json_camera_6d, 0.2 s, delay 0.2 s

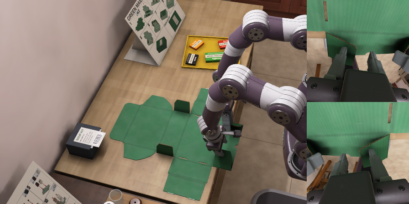R 311 91 1799, 18 86 47, 34 -50 79, 46. L 272 181 1724, 35 45 82, 29 -89 36, 46. Base. Camera 1489, -7 -66 -75
{"right": {"position": [0.311, 0.091, 1.799], "rotation": [-0.922, -0.020, 0.387, 0.344, -0.504, 0.793], "gripper": 0.046}, "left": {"position": [0.272, 0.181, 1.724], "rotation": [-0.892, -0.107, 0.439, 0.286, -0.886, 0.365], "gripper": 0.046}, "base": [0.000, 0.000, 0.000]}

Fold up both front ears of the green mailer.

{"right": {"position": [0.312, 0.040, 1.768], "rotation": [-0.918, -0.025, 0.396, 0.345, -0.540, 0.768], "gripper": 0.046}, "left": {"position": [0.263, 0.157, 1.671], "rotation": [-0.894, -0.096, 0.439, 0.292, -0.866, 0.405], "gripper": 0.046}, "base": [0.000, 0.000, 0.000]}
